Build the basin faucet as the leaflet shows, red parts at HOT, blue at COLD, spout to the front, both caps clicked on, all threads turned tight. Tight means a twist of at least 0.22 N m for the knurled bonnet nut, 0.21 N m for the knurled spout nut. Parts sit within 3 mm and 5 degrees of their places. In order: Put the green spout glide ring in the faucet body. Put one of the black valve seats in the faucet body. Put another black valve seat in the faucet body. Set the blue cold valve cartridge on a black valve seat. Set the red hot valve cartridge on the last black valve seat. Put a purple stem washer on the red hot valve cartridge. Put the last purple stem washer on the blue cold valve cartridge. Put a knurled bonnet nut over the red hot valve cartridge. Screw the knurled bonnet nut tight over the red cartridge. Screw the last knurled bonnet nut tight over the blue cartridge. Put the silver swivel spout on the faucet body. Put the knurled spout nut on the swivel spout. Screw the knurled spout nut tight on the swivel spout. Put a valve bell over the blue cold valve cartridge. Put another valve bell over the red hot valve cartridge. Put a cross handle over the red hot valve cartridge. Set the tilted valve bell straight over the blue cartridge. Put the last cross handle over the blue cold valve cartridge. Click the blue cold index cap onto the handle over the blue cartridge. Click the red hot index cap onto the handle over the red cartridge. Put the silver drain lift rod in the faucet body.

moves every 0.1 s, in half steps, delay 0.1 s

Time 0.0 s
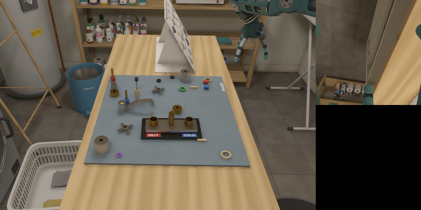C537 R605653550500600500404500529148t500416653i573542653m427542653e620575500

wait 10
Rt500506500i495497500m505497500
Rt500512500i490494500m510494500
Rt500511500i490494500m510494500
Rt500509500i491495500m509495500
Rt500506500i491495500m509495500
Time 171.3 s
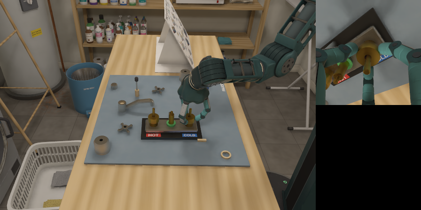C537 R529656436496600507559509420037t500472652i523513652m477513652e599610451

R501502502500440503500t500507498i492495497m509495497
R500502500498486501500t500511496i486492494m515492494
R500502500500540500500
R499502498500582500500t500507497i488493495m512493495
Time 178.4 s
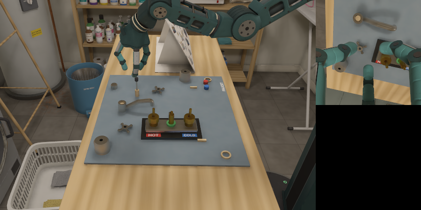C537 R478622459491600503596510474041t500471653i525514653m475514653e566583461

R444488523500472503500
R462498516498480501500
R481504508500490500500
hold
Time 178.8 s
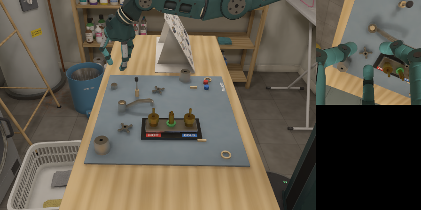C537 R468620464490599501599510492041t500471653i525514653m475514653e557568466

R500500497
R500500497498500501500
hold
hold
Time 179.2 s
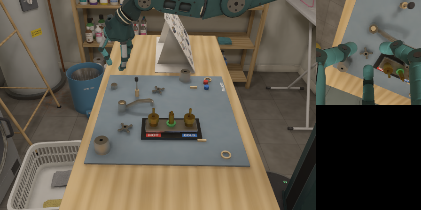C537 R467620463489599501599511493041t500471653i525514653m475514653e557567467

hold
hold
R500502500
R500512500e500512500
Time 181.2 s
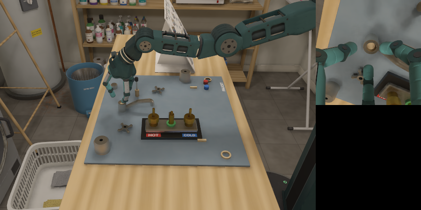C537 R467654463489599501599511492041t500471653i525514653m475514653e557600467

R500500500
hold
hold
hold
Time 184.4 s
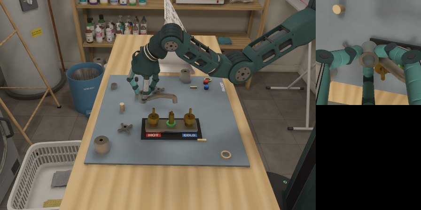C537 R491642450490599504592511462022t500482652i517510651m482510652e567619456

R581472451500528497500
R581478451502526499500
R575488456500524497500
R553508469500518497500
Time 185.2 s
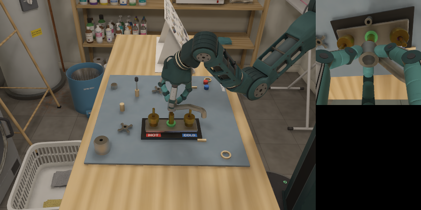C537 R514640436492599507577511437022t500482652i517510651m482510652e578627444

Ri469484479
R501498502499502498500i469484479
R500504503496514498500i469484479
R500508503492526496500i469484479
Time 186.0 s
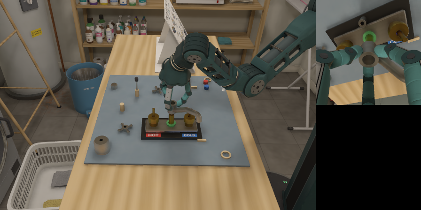C537 R514644437497600501560502420022t500482652i517510652m482510652e575624445

R501514502i469485479
R501518502500500500500i469485479
R500524500i469485479m533481475
R500532500i469485479
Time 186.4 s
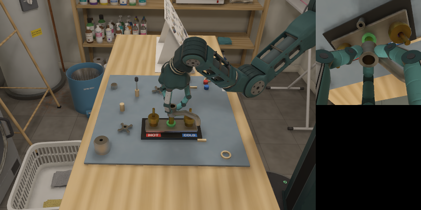C537 R514647437497600501560502420022t500481652i517510652m482510652e576626445

R500534500i469485479
R500532500t500518490i476488485m526485483
R500522500500500500500t500506497i491496496m510495495
R503510500t500499500i501500500m499500500
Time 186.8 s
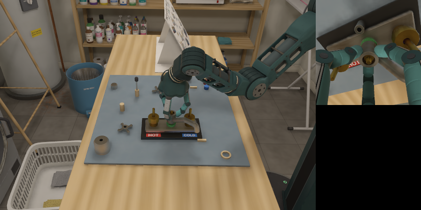C537 R514654437497600501560502420023t500481651i517510652m482511653e578629446

Rt500499500
R500500500t500498500i501501500m499501500
Rt500498500i502501500m499501500
Rt500496500i503502500m497502500
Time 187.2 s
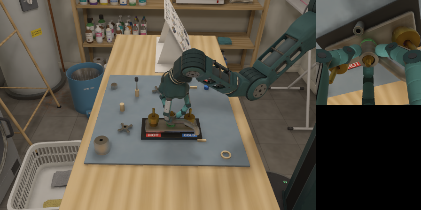C537 R514655437497600501560502420028t500479652i519511652m479512653e579629446

hold
Rm498501499
R500496500t500499500i502501500
R500476500t500499500
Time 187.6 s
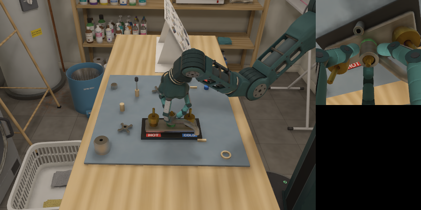C537 R514655437497600501560502420034t500475652i521512652m477513653e579629446

R500454500500500503500
R503450500498498507500
R506456495496492514500t500496500i503502500m498501500
R514466483497482513500
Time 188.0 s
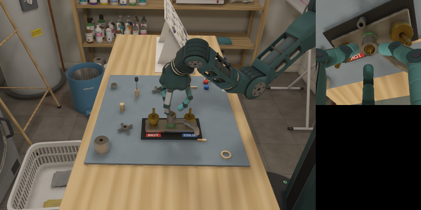C537 R514646437493600500561504421036t500474652i523513652m477513652e577627445

R523474468499472506500
R528486459503466497500
R528498456504464492500
R528504456504466489500
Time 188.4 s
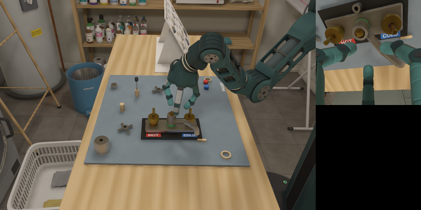C537 R519641429491600498577506436042t500471652i525515652m475514652e580629443

R528506456504466489500
R528512459505466491500
R526520463504470492500
R515534477501482494500
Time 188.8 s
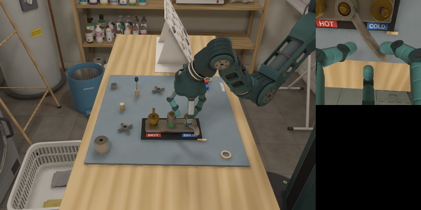C537 R525644420499600501591501458042t500471652i525515652m475514652e583630439

R504542492499492498500
R495530497
R488510492
R480500483500498500500
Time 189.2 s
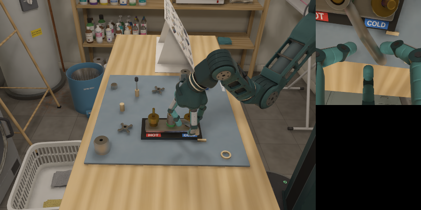C537 R526650417501600500593500463042t500471652i525515652m475514652e586633440

R474498475
R468498474
R465500477
R466500481
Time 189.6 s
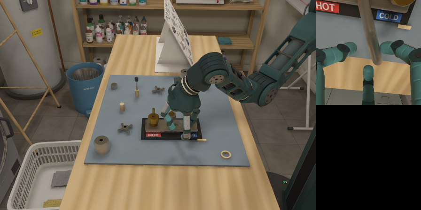C537 R520650412501600501593500464042t500471652i526515652m475514652e583628437

R470500489
R476500494
R486498496
hold
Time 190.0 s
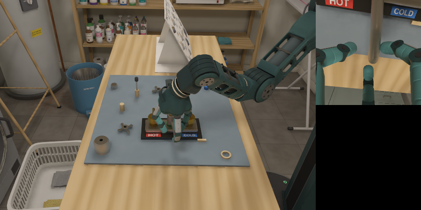C537 R514650410501600501593499464042t500471652i526515652m475514652e579623435

R503500500
hold
hold
hold
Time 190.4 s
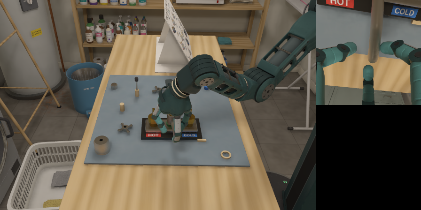C537 R514650410500600500593500464042t500471652i526515652m475514652e579623435

R500474500
R497450505
R482452528499500506500
R464468556500500510500t500499500i501501500m498501500
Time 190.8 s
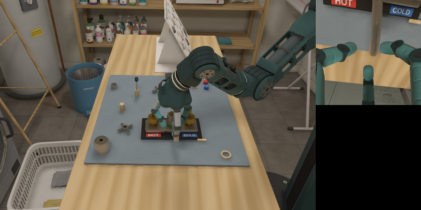C537 R513643411500600500593500464042t500471652i526515652m475514652e578621434

R449484579500500510500
R442496590502502512500
R440502594502502514500
R442502593502500514500
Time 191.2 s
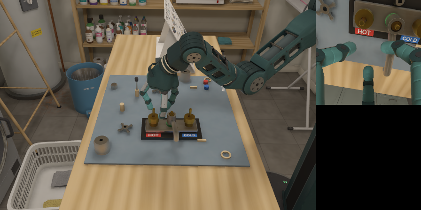C537 R502641428491600501593509464045t500470652i527515652m473515652e573621442

R442502593503500513500
R442504593503500513500
R440504594503498513500
R439502592505498512500
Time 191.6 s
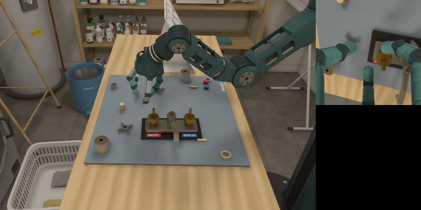C537 R488641449481598503592518464045t500470652i527515652m473515652e570622454

R440502591506498513500
R440502591504496515500
R440500591506496513500
R442500593506496513500
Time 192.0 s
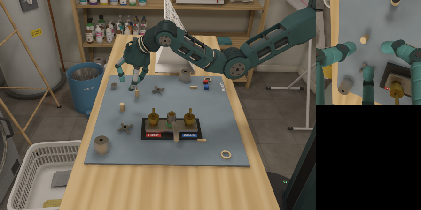C537 R474642469472596506590528467045t500470652i527515652m473515652e566620465

R442502593506494513500
R439502592506494513500
R440502591507494512500
R444504586507494512500
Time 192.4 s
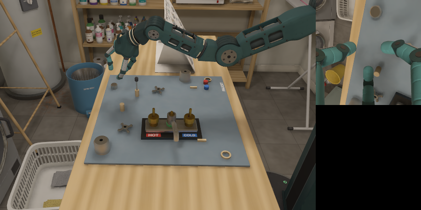C537 R461642490464593509589537473045t500470652i527515652m473515652e562614475

R454510567506494511500
R469514547504494507500
R485510523
R495502507
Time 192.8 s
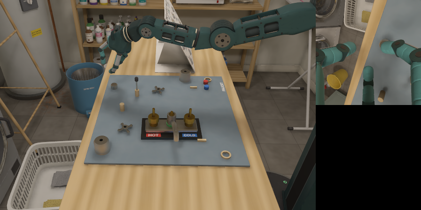C537 R452644504458590511587543478045t500470652i527515652m473515652e558603484

R499498498501500502500
hold
hold
hold
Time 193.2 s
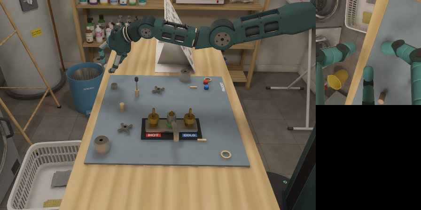C537 R452644504458590511587544478045t500470652i527515652m473515652e557602484

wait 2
R500502500
hold
R500500500
hold
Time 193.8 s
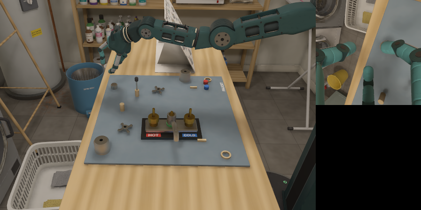C537 R452644504458590511587544478045t500470652i527515652m473515652e557602484

hold
R500504500
R500518500e500516500
R500534500e500534500
R500546500e500542500
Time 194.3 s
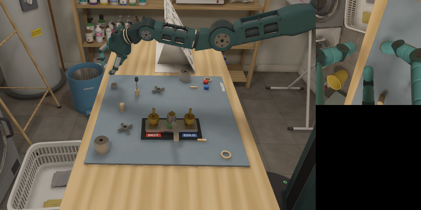C537 R452647504458590511587544478045t500470652i527515652m473515652e557603484

R497548500e500540500
R499546498e500542500
R500536500e500544500
R500520500e500534500
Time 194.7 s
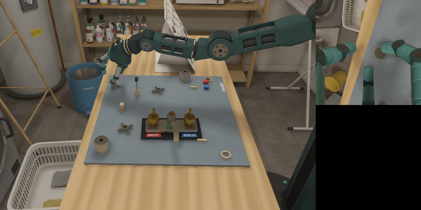C537 R452658504458590511587544478045t500470652i527515652m473515652e557612484

Re500512500
R500498500
hold
hold
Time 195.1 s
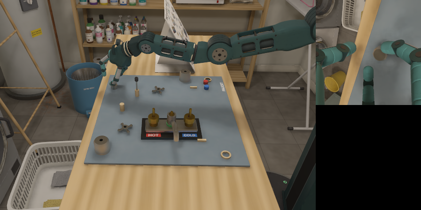C537 R452659504458590511587544478045t500470652i527515652m473515652e557616484

hold
R501506502
R503514500
R503518500
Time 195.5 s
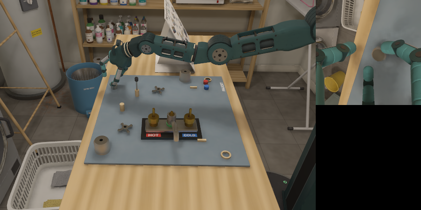C537 R452660504458590511587544478045t500470652i527515652m473515652e557617484

R502522499
R500526500
R500526500t500501500i498499500m502499500
R500516500t500507500i496498500m504498500
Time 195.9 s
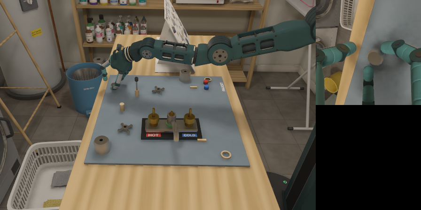C537 R452665504458590511587544478045t500470652i527515652m473515652e558617484

Rt500509500
Rt500504500i496498500m504498500
Rt500503500i496498500m504498500
Ri496498500m504498500
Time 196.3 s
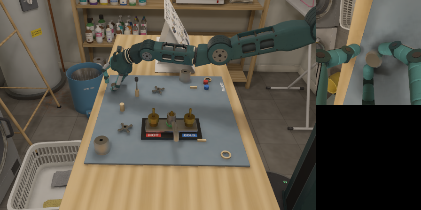C537 R452667504458590511587544478034t500477652i523513652m477513652e557617484

Rt500501500i499499499m501499499
Rt500504498i494497497m506497497
Rt500508496i488493494m512493494
Rt500511495i484491492m515491492
R500496500t500508497
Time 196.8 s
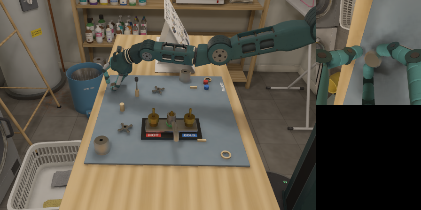C537 R452667504458590511587544478025t500483649i520511651m480511651e557617484

R500486500t500504499i486492493m514492493e500488500
R500474500t500501500e500474500
R500464500e500464500
R501456502e500464500
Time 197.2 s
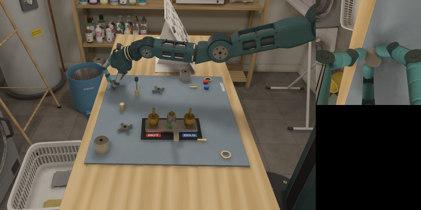C537 R452663504458590511587544478022t500487648i519511651m481511651e557614484

R501448502e503466500
R500454500e502466499
R500466500e500466500
R502472499e500466500
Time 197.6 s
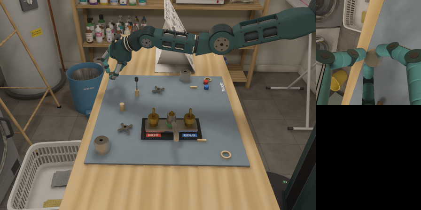C537 R452653504458590511587544478022t500487648i519511651m481511651e557607484

R500466500e502464499
R500462500e500464500
R500462500e500466500
R500468500e500468500
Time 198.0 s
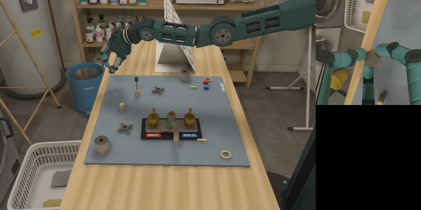C537 R452645504458590511587544478022t500487648i519511651m481511651e557599484

R500470500e500468500
R500468500e502468499
R500466500m514493494e502468499
R503466500e502468499
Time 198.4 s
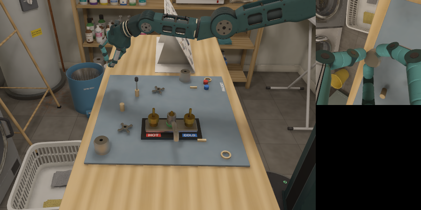C537 R452638504458590511587544478022t500487648i519511651m481511651e557592484

R503462500m514493494e502462499
R500460500e500456500
R500462500e500460500
R500462500m514493493e500464500
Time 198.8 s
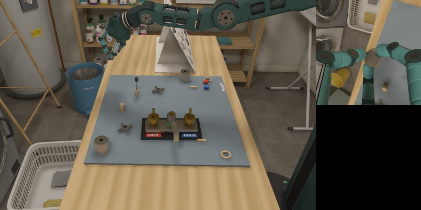C537 R452630504458590511587544478022t500487648i519511651m481511651e558583484

R500464500m514493493e500464500
R500468500m514493493e500462500
R500476500i486493493m514493493e500462500
R500486500i486493493m514493493e500476500
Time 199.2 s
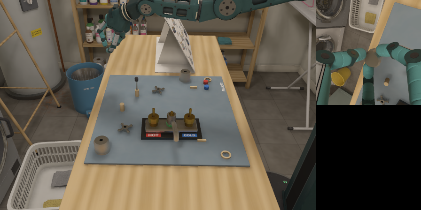C537 R452623504458590511587544478022t500487648i519511651m481511651e557575484

Ri486493493m514493493e502492499
Ri486493493m514493493
Ri486493493m514493493
Ri486493493m514493493
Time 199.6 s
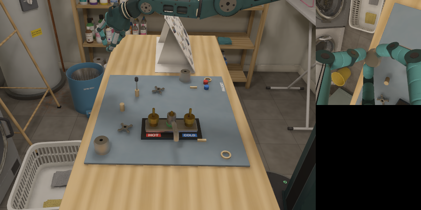C537 R452622504458590511587544478022t500487648i519511651m481511651e557572484

Ri486493493m514493493
R508496491500500503500t500502499m514493494
R521494478501498507500m514493494
R530498467502498509500i486493493m514493493
R543504451501496507500i486493493m514493493
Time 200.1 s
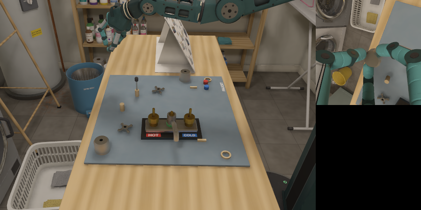C537 R454621502455589511586546478022t500487648i519511651m480511651e561580483

R559514433499494506500i486493493m514493493
R568520425500492503500i486493493m514493493
R568520423500490500500i486493493m514493493
R568520423499490496500i486493493m514493493
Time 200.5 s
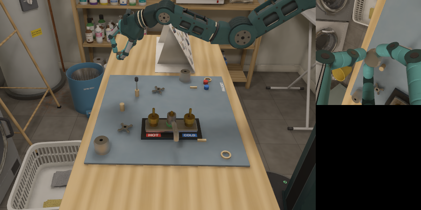C537 R466624488451587509585550482022t500487648i519511651m481511651e573599476

R567522421499490493500i486493493m514493493
R565522422501490492500i486493493m514493493
R567522421501488492500i486493493m514494493
R568522423499488493500i486493493m514494493
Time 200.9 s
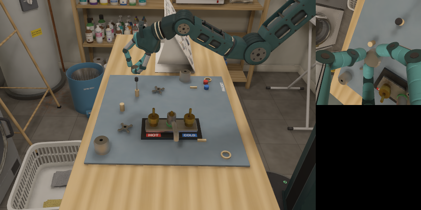C537 R481629471454589506588546489022t500487648i519511651m481511651e585610470

R568522423499488496500i486493494m514494494
R568522423499486498500i486493494m514494494
R568524423500484500500i486493494m514494494
R567524424500484500500i486493493m515494493
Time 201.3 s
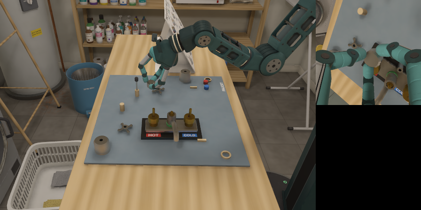C537 R496634453456590501590544498022t500487648i519511651m481511651e596617465

R564524426500486500500i486493493m515494493
R548528445499490498500i486493493m515494493
R530532464499492498500i486493493m515494493
R516524484i486494493m515494493
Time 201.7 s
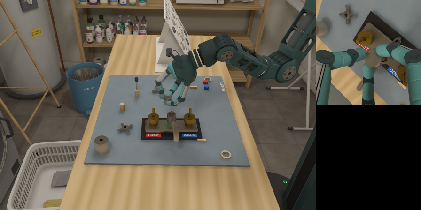C537 R510641437456590496589544507022t500487648i519511651m481511651e609622462

Ri486494493m515494493
Ri486494493m515494493
Ri486494493m515494493
Ri486494494m515494493
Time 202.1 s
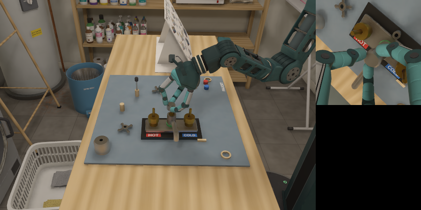C537 R511643436456590496589544508022t500487648i519511651m481511651e610623462

R501502502i486494494m515494493
R504508502i486494494m515494493
R505510503i485494493m515494493
R503510500i485494493m515494493
R500514500i485494493m515494493
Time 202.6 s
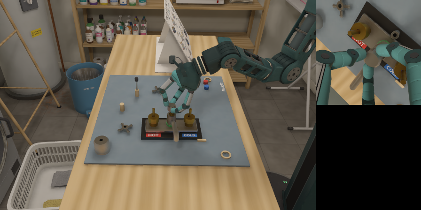C537 R512644436457590496590544508022t500487648i519511651m481511651e611623463

R500518500i485494493m515494493
R500512500i485494493m515494493
R500506500i487495495m513495495
R500504500t500501500i495498498m505498498
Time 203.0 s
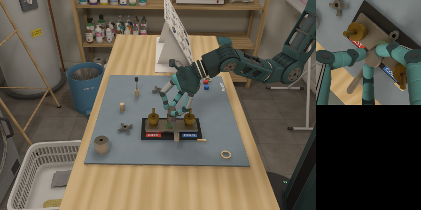C537 R512647436457590496590544508022t500487648i519511651m481511651e612623463

R500504500t500499500i501500500m499500500
R500502500
Rt500497500i501501500m499501500
Rt500497501i501501500m499501500
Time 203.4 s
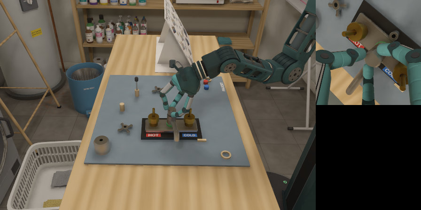C537 R512648436456590496589544508025t500487648i521512652m479512652e612623463

Rt500495501i503502500m497502500
Ri503502499
Rt500496501i502501500
Rt500493502
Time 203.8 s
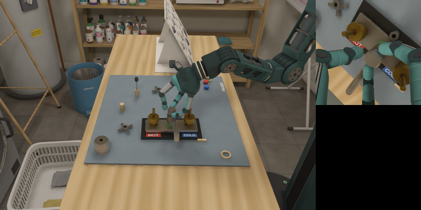C537 R512648436456590496590544508032t500482649i524514651m476514652e612624463

R500480500t500492503
R500456500t500492503i501500501m499500501
R498456501501500489500
R497472500501502476500t500500501i500500501m500500501
